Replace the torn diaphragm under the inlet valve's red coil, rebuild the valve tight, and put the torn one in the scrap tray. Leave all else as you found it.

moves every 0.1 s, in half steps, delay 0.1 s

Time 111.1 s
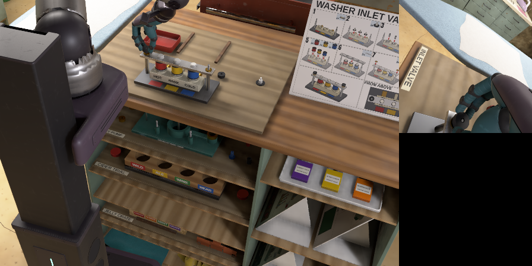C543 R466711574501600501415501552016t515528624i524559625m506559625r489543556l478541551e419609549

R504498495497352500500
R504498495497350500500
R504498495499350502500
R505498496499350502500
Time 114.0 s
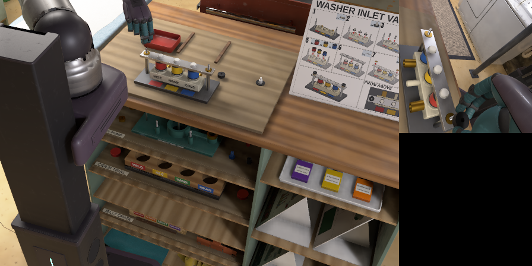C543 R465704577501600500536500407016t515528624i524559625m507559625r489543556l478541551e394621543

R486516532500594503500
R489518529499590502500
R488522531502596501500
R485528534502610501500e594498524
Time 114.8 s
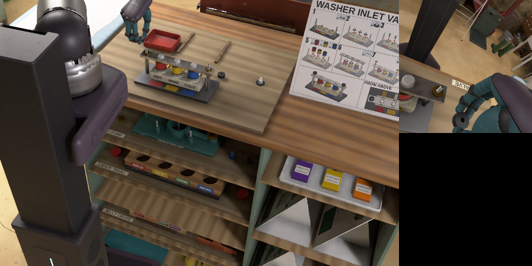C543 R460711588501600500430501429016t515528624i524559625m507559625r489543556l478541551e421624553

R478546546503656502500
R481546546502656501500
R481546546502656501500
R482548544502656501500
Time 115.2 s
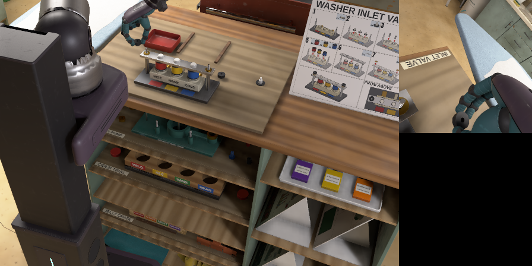C543 R457719595501600500400501503016t515528624i524559625m507559625r489543556l478541551e425621553

R484548543503654500500e440472483
R484548535503650500500e425480480
R489540525501630498500e430488481
R495536514501604498500e440494483
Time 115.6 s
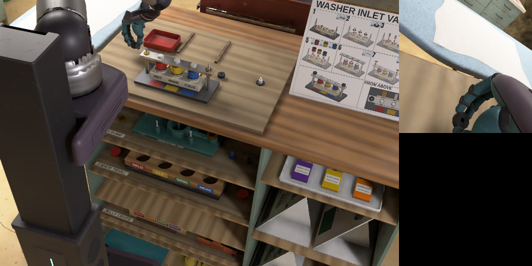C543 R453728604500600500442500582016t515528624i524559625m507559625r489543556l478541551e415617550

R499532504501572498500e458504489
R500532500501548498500
R502524497
R501514496500514497500
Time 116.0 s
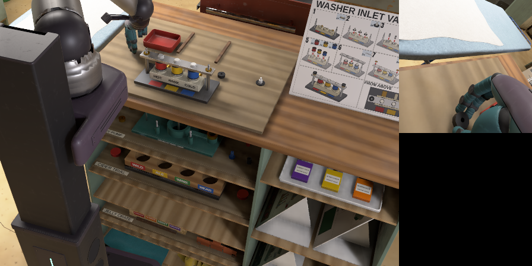C543 R452733605500600500478500598016t515528624i524559625m507559625r489543556l478541551e410618549

hold
hold
R502500497500500500500
hold
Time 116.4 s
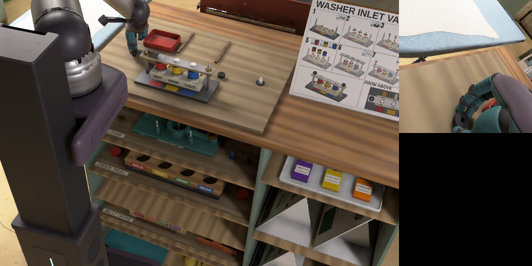C543 R452734605501600500482500598016t515528624i524559625m507559625r489543556l478541551e409618548

hold
Rt502512497i499495499m499493497
Rt501504499i499498499m500498499
Rt500499500i500501500m500501500
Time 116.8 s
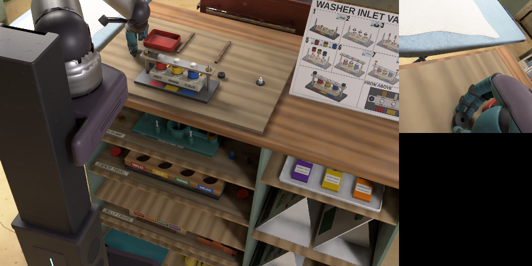C543 R453734605500600500482500598017t516528624i524559625m506559625r489543556l478541551e409618549

Rt499497500i500503500m501503500
Rt499496500i500504500m500504500
hold
Rt500499500i500504500m500505500r500499501l500499501
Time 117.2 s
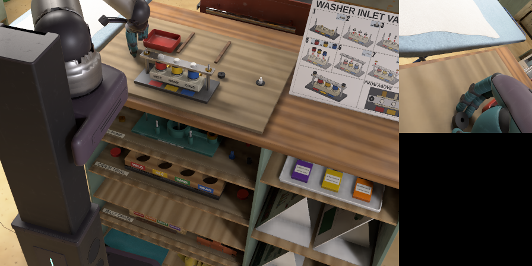C543 R453734605500600500482500598025t515524624i524563625m506564626r489543556l478541551e409618549

Rt500502500i500504500m500504500r500499502
R500494497t500499500i500507500m500507499r500498506l501498505
R500476497m500505500r500499504l501499504
R500460497r501497504
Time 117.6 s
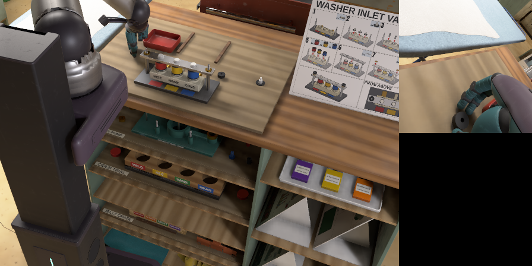C543 R452734605500600500482500598030t515524624i524569625m507569625r490541560l478540554e409618549

R501462498r500499505l500500502
hold
Rl500500502
hold
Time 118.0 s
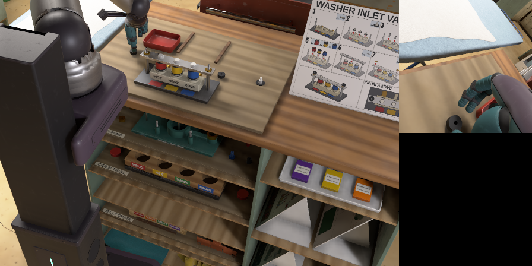C543 R452729605500600500482500598034t515523624i524571625m507571625r490540565l478539557e409614547

R502496497r500500501l501500502
hold
hold
Rt500496501i499505501m499496498
Rt500486502i497517502m498483487
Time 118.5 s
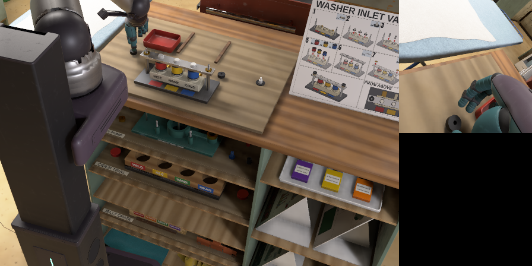C543 R453729605500600500482500598035t515522624i524572625m506570625r490540566l479539559e409613547

Rt500474501i496526501m499473468
Rt501471498i495527498m501478458l500500501
Rt501478497i494518497m501491468
Rm501499481
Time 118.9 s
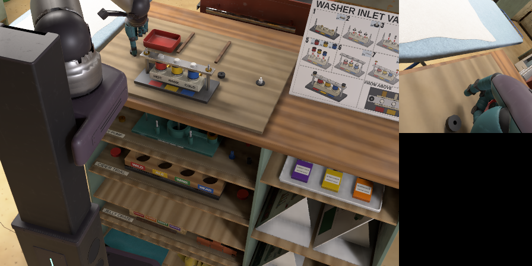C543 R453729605500600500482500598066t515492624i518603625m506543583r490540566l478539559e409613547

Rt500496499m500500492
hold
Rt499505501i499495501
R503490492t499515501i499488501
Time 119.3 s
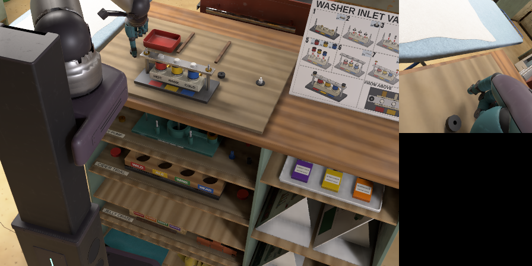C543 R453729605500600500482500598069t515489623i516602625m506543575r490540566l478539560e409613547

R506480485500498500500t500516499i500488500
R509466477500496500500t500513496i500493499
R513456472500492500500t500510490i500492489e500470490
R516448465500492500500t501511484i501488482e504464488
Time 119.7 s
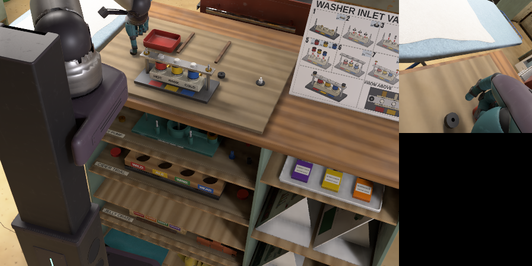C543 R454725603500600500480500598043t515508620i515588624m506543575r490540566l478539560e409610546

R518442461500490500500t501510487i501489484e503458485
R519438457500490500500t501512491i501491491e506454482
R519436457500490500500t501509498i501494499e507452480
R518438459499490502500t500503499i500496499m500500499r500500499l500500499e509454482
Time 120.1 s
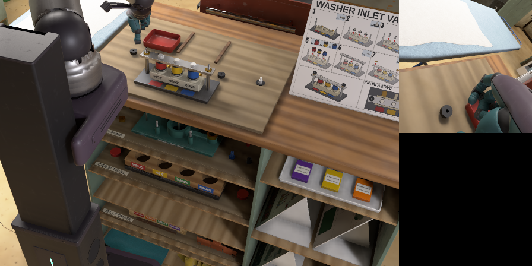C543 R456716597501600500475500597022t517522607i516574608m506543575r490540566l478539560e410603543

R518442461499492502500t500501500i500496500r500501500l501500500
R515450466499492502500i500496500
R514460471500494500500t500501500
R513470472500494500500i500499500
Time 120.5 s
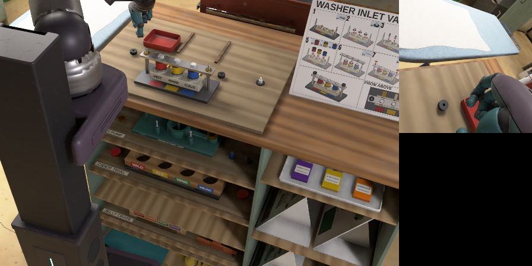C543 R459707592500600500471500596019t517523607i517569608m506543574r490541566l479539559e411596541

R514480471t501504499i501496499m500500499r500500499l500500499
R514488471500496500500t500502500i500499500m500500501r500499500l500499500
R514494471500496500500t500503499i500497499m501500500r500500499
R516500467500496500500t500500501i500502500m500500501r500500501l500500501
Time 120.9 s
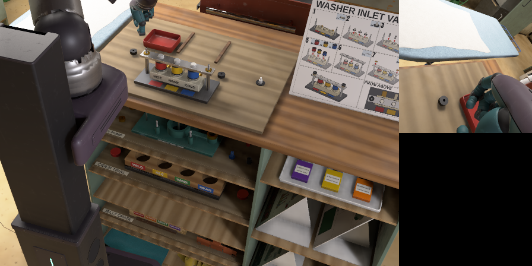C543 R461705588501600500469500595015t517526606i517567608m506543574r490540566l479539559e412594540

R518506461500494500500t500499500
R520512455502494501500t500499500
R524518451500492500500
R524520451499492502500r500500499
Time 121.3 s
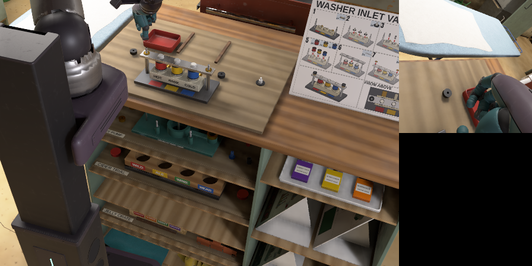C543 R463706582501600500466500594016t517525606i517569607m506543574r490540567l479539560e414594540

R523520452500492500500e521520515
R518516459
R515512469500496500500
R510506480
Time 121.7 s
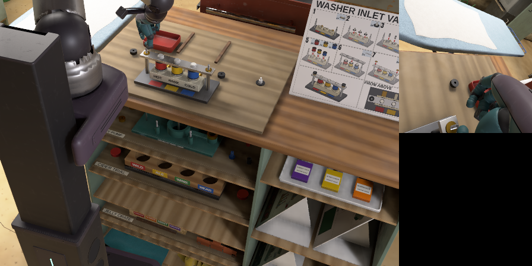C543 R467709575501600500462500593016t517525606i517569607m506543574r490540566l479539560e418597543

hold
hold
hold
hold
R501512498
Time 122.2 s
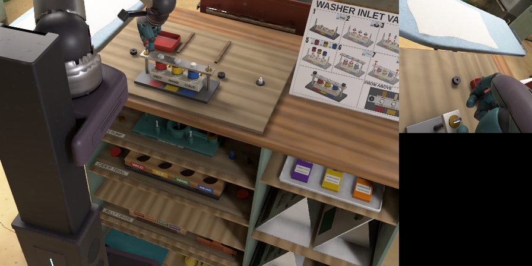C543 R467710574500600500462500592016t517525606i517569607m506543574r490540566l479539560e419597543

R503524500
R503534500
R502536497
R501532498
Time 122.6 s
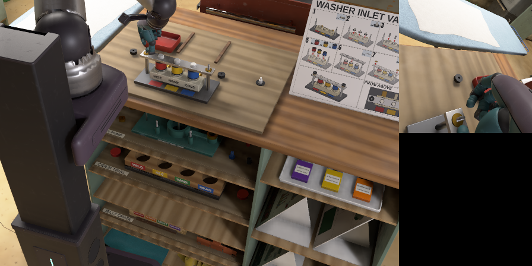C543 R467714574500600500462500592016t517525606i517569607m506543574r490540566l479539560e420599544

R501524498
R501516498
hold
hold
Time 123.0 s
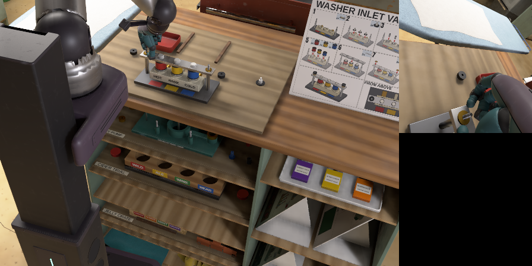C543 R467718574500600500462500592016t517525606i518569607m506543574r490540566l479539560e421603546

Rt501505500i500496501
hold
Ri500496501
Ri500496500
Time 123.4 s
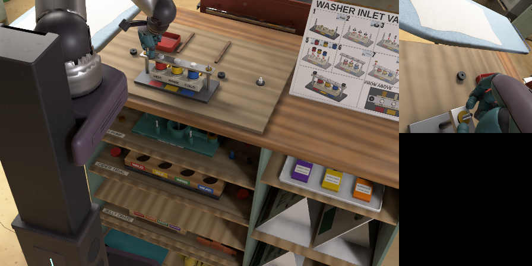C543 R467718575500600500462500592010t518529606i518565607m506543574r490540566l479539560e421603546

Ri500496500
Rt499496500i500496500
Ri500496501
Ri500496501
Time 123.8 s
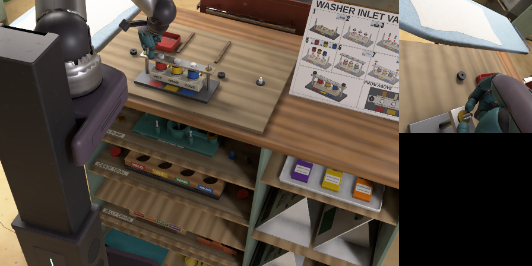C543 R467718575500600500462500592010t517528606i518561607m506543574r490540566l479539560e421603546

Ri500496501
Ri500496500
Ri500500501
R502502494t500503500i500498499m500500499l500500499
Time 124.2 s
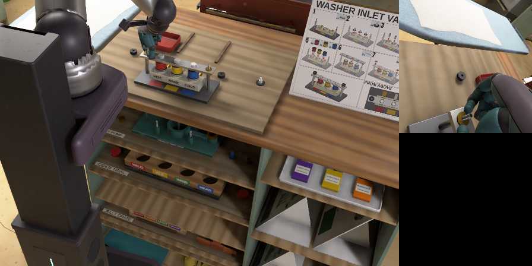C543 R467717575500600500462500592010t517526606i518558608m506543574r490540566l479539560e421603546

Rt501504499i501497498m500500497r500500497l500500497
Rl501500497
Rt501503499i501496499m500500497r500500497
Rm500500497r500500497l501501498
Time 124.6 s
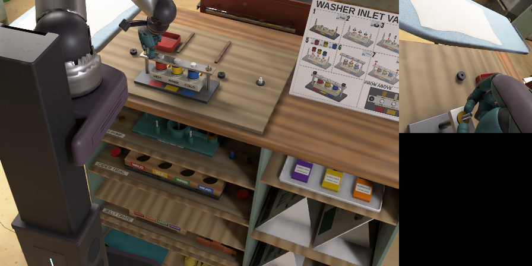C543 R468718575500600500462500592008t517529606i519559607m506543571r490540563l479539557e421603546

Rt500502499m500500497l500500498
Rr500501498l500501498
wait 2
R501482496
R501462496e488474486
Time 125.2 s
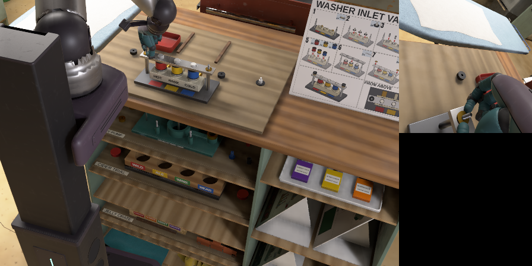C543 R468717574500600500462500592007t517529606i519559608m506543568r490541560l479541555e421602546

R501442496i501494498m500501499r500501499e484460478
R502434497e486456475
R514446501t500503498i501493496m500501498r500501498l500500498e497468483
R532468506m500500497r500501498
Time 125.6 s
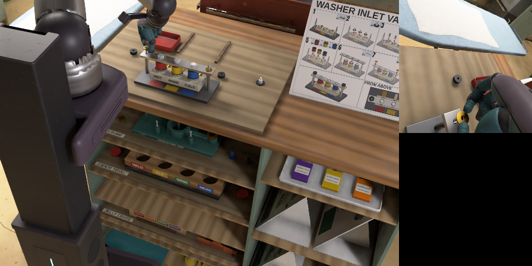C543 R467711574500600500462500592007t517529606i519559609m506544568r490542560l479541555e419598544

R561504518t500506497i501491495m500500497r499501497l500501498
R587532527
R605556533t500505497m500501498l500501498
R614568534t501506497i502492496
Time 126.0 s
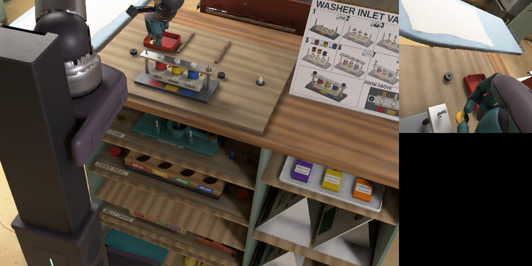C543 R475709577501600500462500592005t517531607i518558608m506544564r490543557l478541552e424599545

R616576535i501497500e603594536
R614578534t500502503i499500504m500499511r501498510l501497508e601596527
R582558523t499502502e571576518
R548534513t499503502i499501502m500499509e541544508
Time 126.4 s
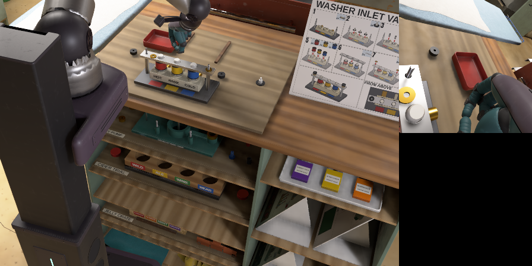C543 R493720583500600499462501592000t518536605i520550606m506544565r490542558l478541552e440612551

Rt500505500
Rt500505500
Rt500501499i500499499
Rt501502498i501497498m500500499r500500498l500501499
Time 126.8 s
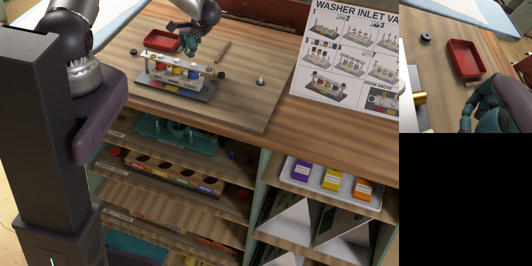C543 R499724585500600500462500592000t517540607i519552608m506543574r491541566l479539559e445618552

R496494495t501501498m500500498
R482476487500504500500t500497500i499504500m500500499
R468458479500508500500t500490502i498513501m500500501r499500501l500500501
R456444472500512500500t500488500i498517501
R449442468500514500500t500489500
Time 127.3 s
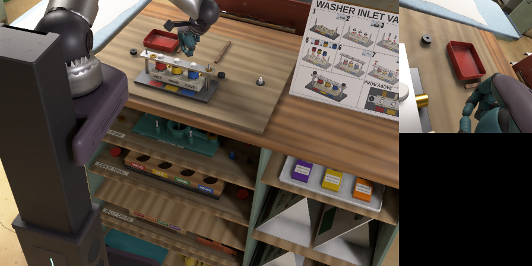C543 R496721583500600500464500593003t517534607i518559608m506543573r490541565l479540559e441612551

R443452466500514500500i499506499
R437462461500514500500
R423470453500514500500e428450477
R413474446500516500500e421454472
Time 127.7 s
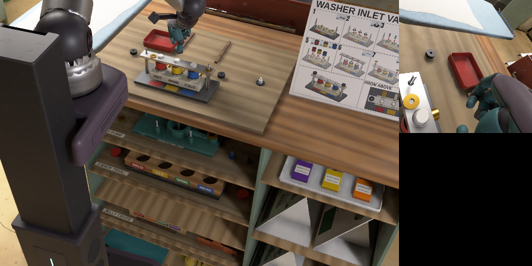C543 R487713578501600500471500596015t517526607i517568607m506543574r490541566l478540559e431603548

R418480450500514500500
R434486459499512502500
R460492473
hold
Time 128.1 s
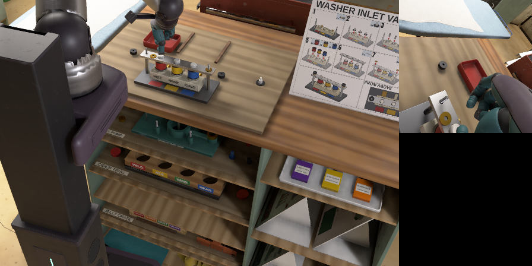C543 R475710571501600500479500598015t517526607i517568607m506543574r490541566l478540559e421597544

hold
hold
hold
R501512498
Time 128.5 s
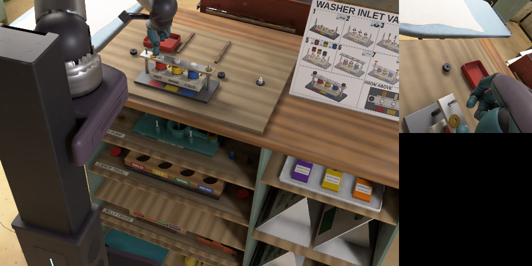C543 R473710570500600500480500598015t517526607i517568607m506543574r490541566l478540559e420596543

R501524498
R501534498
R501534498
R501530498
